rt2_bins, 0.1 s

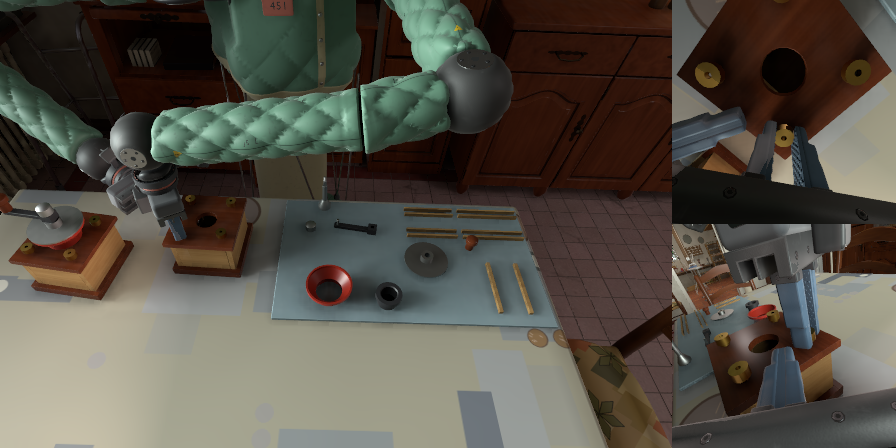R 464 -330 111, 73 66 -19, 67 -74 0, 0. L 515 -323 114, 0 0 -100, 97 22 0, 18. Base. Camera 1078 -176 716, -63 19 -75, 26 97 3

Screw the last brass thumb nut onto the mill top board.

0 128 128 127 128 128 128 255 128 128 128 128 128 92 235 128 128 128
